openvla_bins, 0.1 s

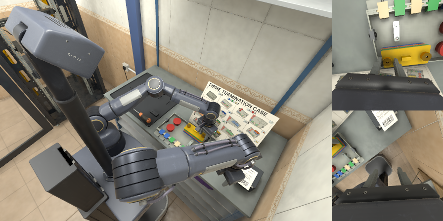R 215 255 644, -2 65 76, 30 73 -61, 56. L 223 146 977, -3 65 76, -58 -63 52, 34. Base. Camera 902, 2 -65 -76

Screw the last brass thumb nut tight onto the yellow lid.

128 128 128 128 128 128 129 128 128 128 129 106 103 79 128 128 128
